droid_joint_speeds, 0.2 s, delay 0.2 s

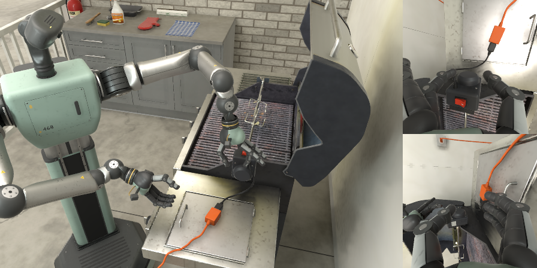R joints 74 3 -115 106 23 -59 -112, 483 262 144, 68 67 -30, -12 -30 -95, 54, tips 0 -36 145, 23 35 147, 0 35 147, -23 35 147. L joints 130 75 -120 98 -81 4 154, 538 502 225, 30 1 -95, -70 -67 -23, 51, tips 0 35 145, 23 -102 129, 0 -34 147, -23 -103 129. Torso joints 789. Camera 1251 -64 1056, -68 40 -61, 51 86 -1

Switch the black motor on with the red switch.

[0.00, 0.01, 0.00, 0.00, 0.00, 0.01, 0.00, 0.58, 0.000, 0.000, 0.000, 0.000, 0.000, 0.000, 0.000, 0.000, 0.000, 0.000, 0.000, 0.000, 0.06, 0.19, 0.09, 0.04, -0.05, -0.13, -0.02, 0.59, 0.000, 0.000, 0.000, 0.000, 0.000, 0.000, 0.000, 0.000, 0.000, 0.000, 0.000, 0.000, 0.000]
